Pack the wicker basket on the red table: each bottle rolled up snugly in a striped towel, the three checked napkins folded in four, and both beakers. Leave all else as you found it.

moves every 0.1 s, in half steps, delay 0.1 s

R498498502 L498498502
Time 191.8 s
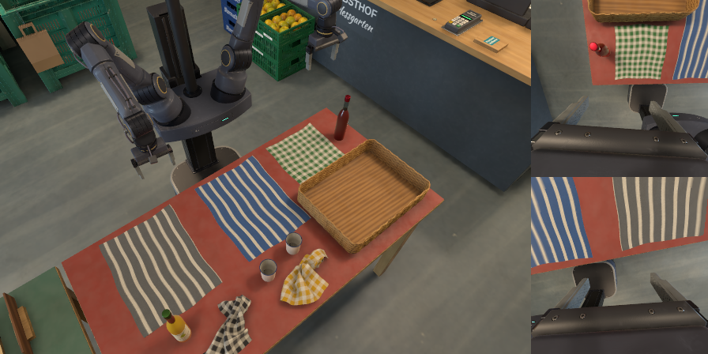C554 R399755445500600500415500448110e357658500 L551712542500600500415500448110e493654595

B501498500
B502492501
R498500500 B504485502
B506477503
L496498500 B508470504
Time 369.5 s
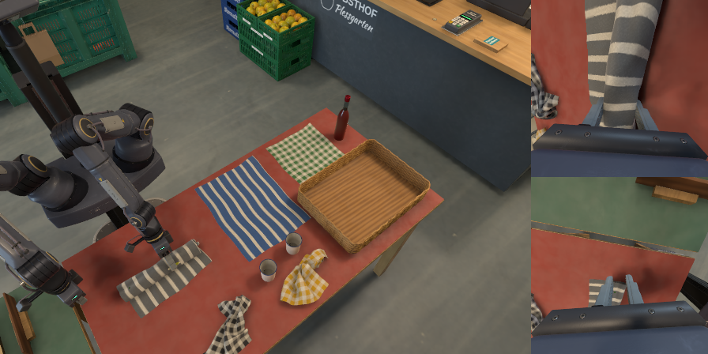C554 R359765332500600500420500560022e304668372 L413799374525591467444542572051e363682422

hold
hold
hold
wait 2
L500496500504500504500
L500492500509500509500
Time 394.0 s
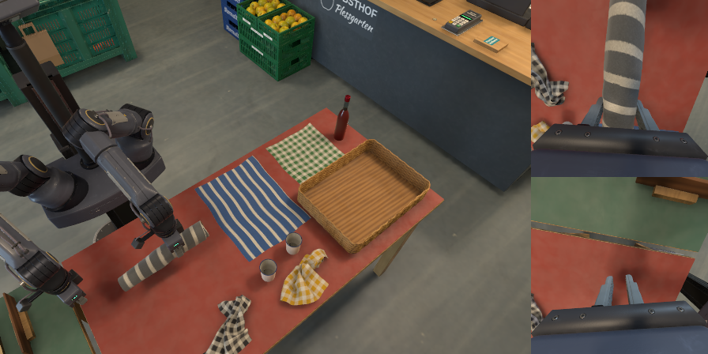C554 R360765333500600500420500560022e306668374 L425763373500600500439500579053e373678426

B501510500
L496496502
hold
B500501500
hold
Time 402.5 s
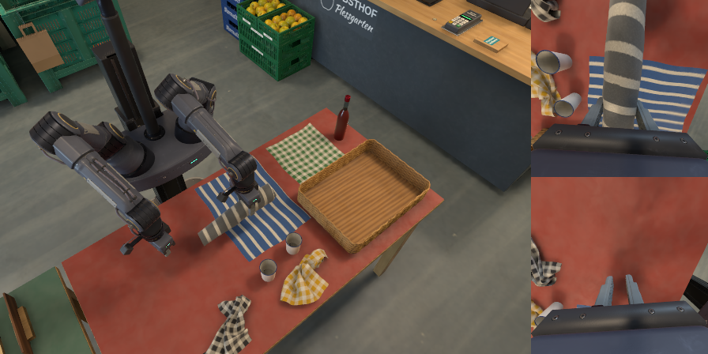C554 R416765371500600500420500560022e361668412 L481763411500600500439500579053e429678463

B501511500
B501510500
B501511500
B501511500
B501511500
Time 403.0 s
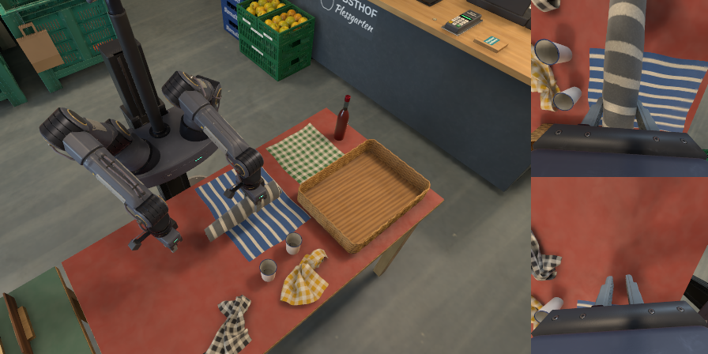C554 R421765374500600500420500560022e366668415 L486763414500600500439500579053e434678467

B500510500
B500510500
B501510500
B501510499
B501509500
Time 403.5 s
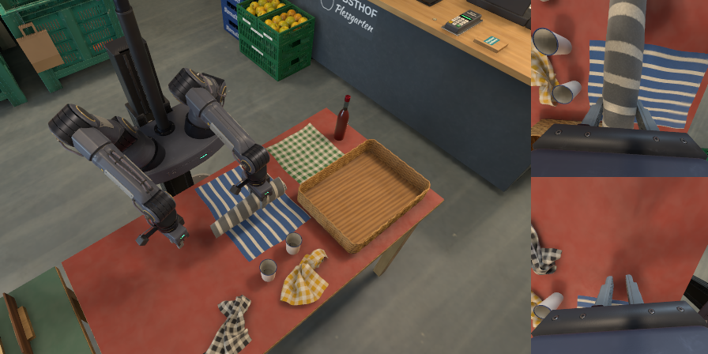C554 R426765377500600500420500560022e371668418 L491763418500600500439500579053e438678470

B501509500
B501509500
B500508500
B500508500
B501507500
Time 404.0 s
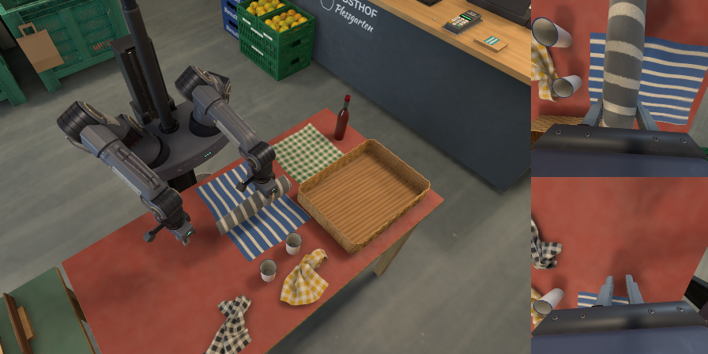C554 R430765380500600500420500560022e375668421 L495763420500600500439500579053e442678473

B501507500
B501507500
B500506500
B500505500
B500505500
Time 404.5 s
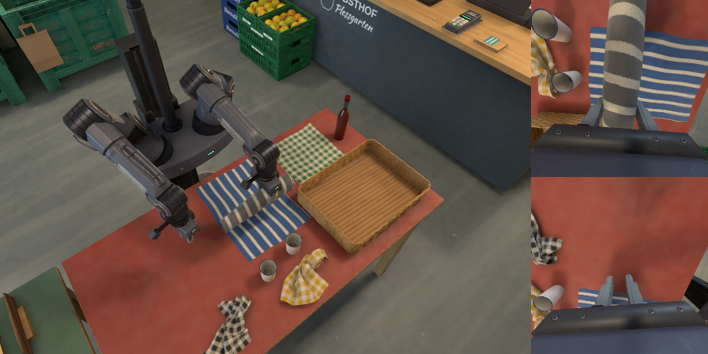C554 R433765382500600500420500560022e378668423 L498763422500600500439500579053e445678474

B501505500
B501504500
B500503500
B500502500
B500502500
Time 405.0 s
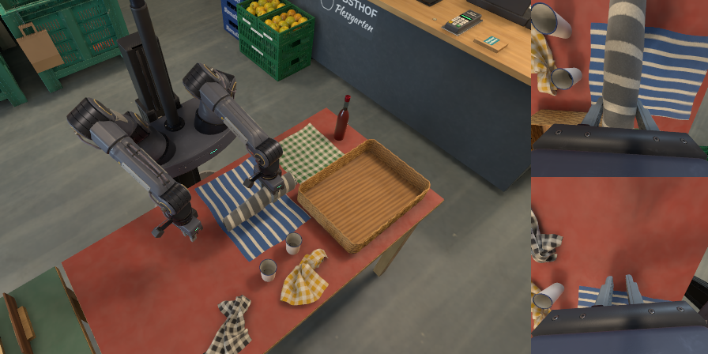C554 R435765383500600500420500560022e379668424 L500763424500600500439500579053e447678476

hold
hold
B501505500
B502517500
B502530500
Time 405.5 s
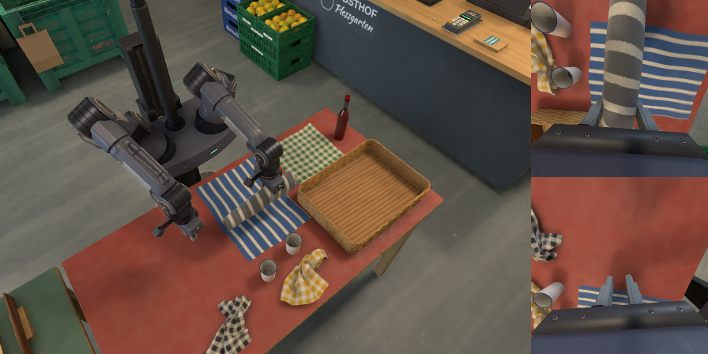C554 R435765384500600500420500560022e380668425 L500763424500600500439500579053e448678476

B502537500
B503533500
B502521499
hold
hold
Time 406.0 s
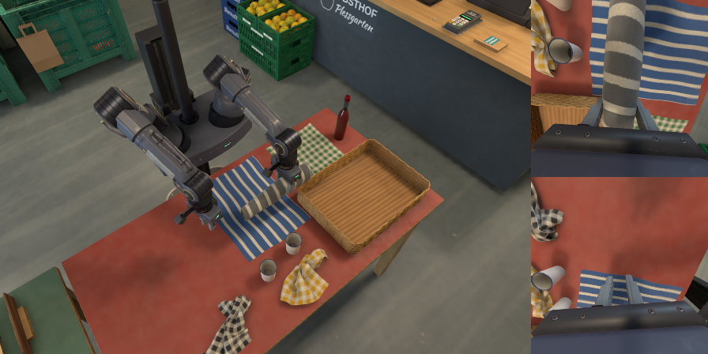C554 R450765394499600500420499560022e393668433 L515764434500600500439500579053e461678485

hold
hold
R502498504 L502496504
hold
L498494502
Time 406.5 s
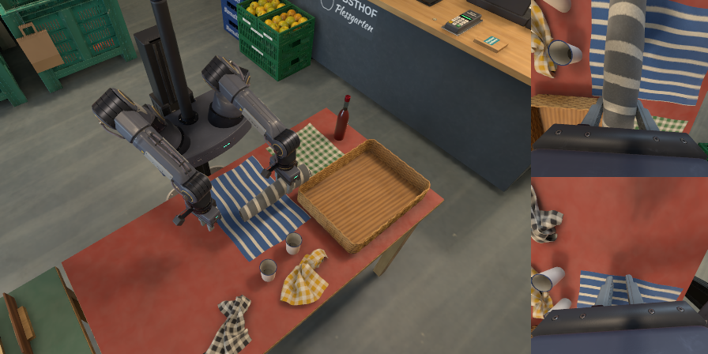C554 R448765393500600500420500560022e393668433 L514764433500600500439500579053e461678485

R500498502
hold
hold
hold
hold
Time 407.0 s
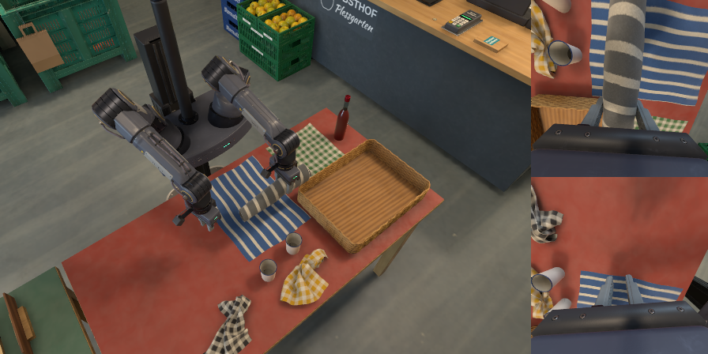C554 R448765393500600500420500560022e393668433 L513763433500600500439500579053e461678485

hold
hold
hold
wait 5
L509494507
L521496510
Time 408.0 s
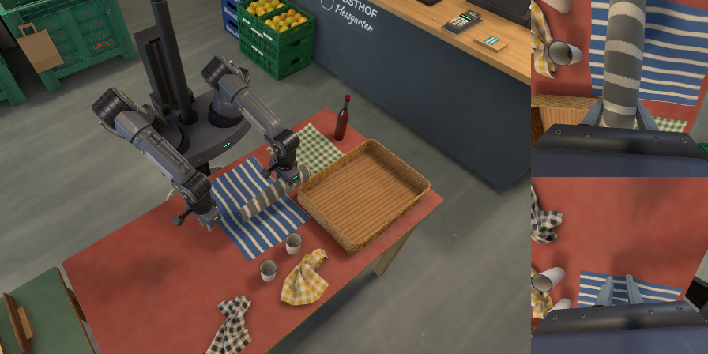C554 R448765393500600500420500560022e393668433 L514763433500600500439500579053e461678485

L536496516
L550496520
L566498525
L575498529502500500500
L579498531
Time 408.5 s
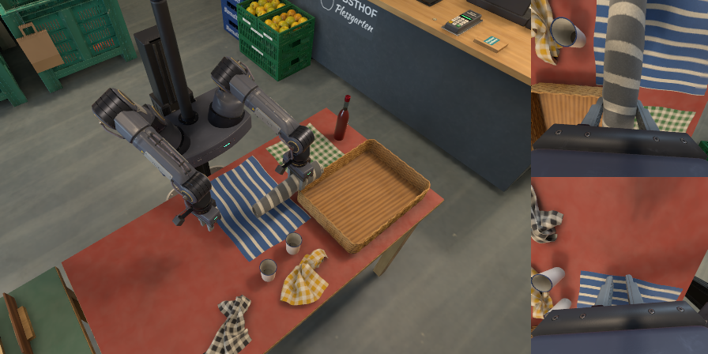C554 R448765393500600500420500560022e393668433 L529764438500600501439499579053e471680484

L581498531
L581498531500500502500
L579498531e555530490
L581498531
L577498529
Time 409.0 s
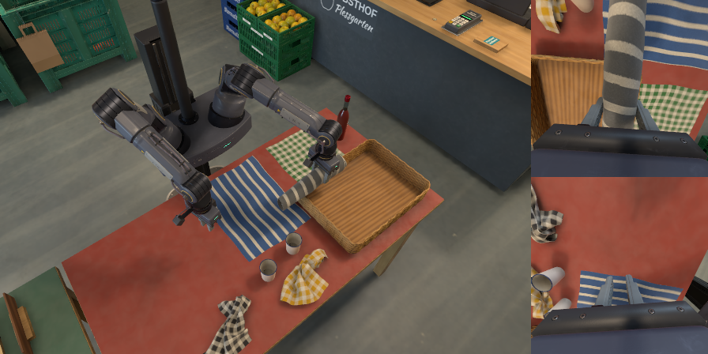C554 R448765393500600500420500560022e393668434 L552765446499600501439498579053e486685483

L579498531500500500500
L577500531
L579500529502500500500
L577498529
L573500528
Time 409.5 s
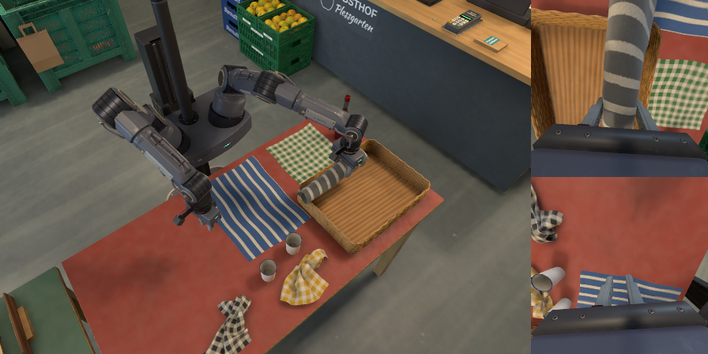C554 R448765393500600500420500560022e393668434 L574766454498600503439497579053e505694486

L564506525
L548514518
L535520510
L520528502
L508532499500500500500
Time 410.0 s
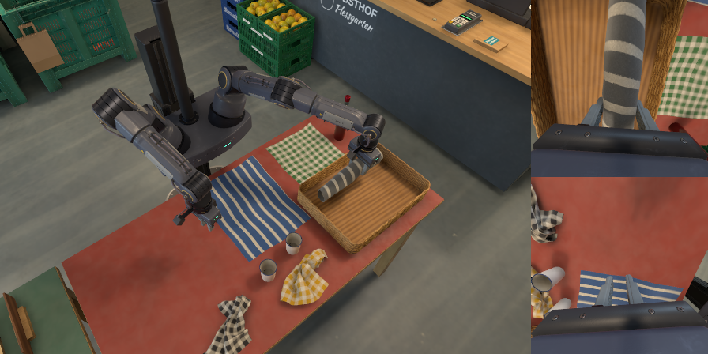C554 R449765393500600500420500560022e393668434 L587772458498600503439497579053e517704489

L500534498
L500534498
L500532498
L500524498
L500514500
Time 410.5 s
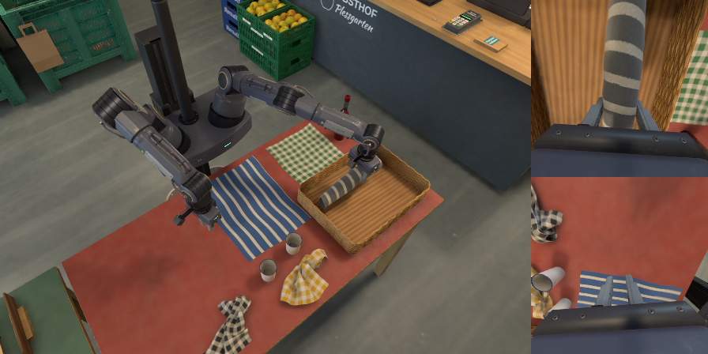C554 R449765393500600500420500560022e393668434 L588782457498600503439497579053e518710488

L498508500500500502500
hold
L498496502
hold
hold
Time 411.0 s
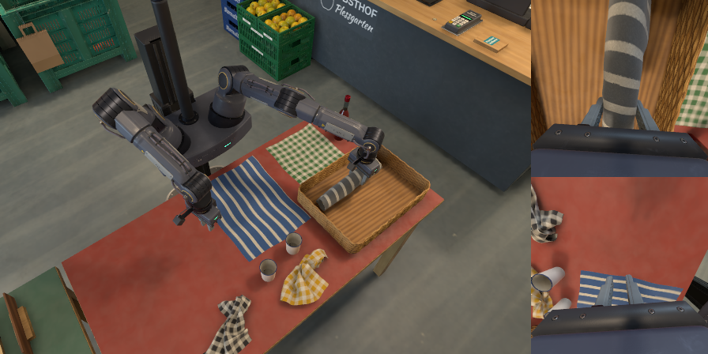C554 R448765393500600500420500560022e393668434 L588784457497600503439496579053e519712488

hold
hold
L494494499
hold
L496492502
hold
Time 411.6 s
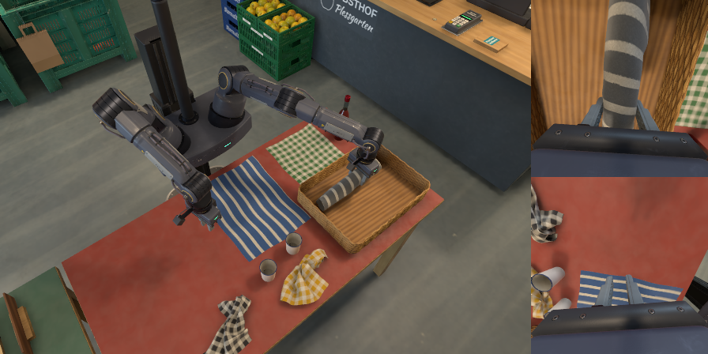C554 R448765393500600500420500560022e393668434 L587784456497600503439496579053e519711488

hold
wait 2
L498498500
L500502498498500498500
L501508494496500498500
L501512494496500498500
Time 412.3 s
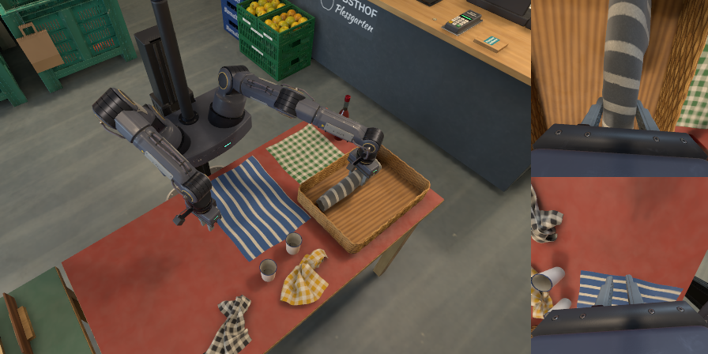C554 R449765393500600500420500560022e393668434 L588785456498600502439497579053e519712488

L500516498496500498500
L498516504
L491516509
L488514513
L486512515
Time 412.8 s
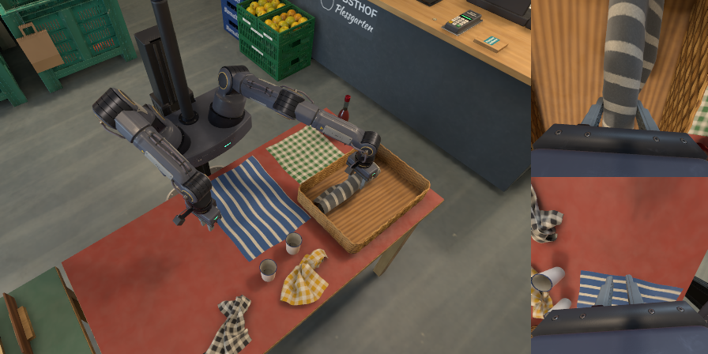C554 R449765393500600500420500560022e393668434 L587791456500600500439500579053e517712486

L486508517502500500500
L486506521504500502500
L483502522506500505500
L481502522506500505500
L479502524506500505500
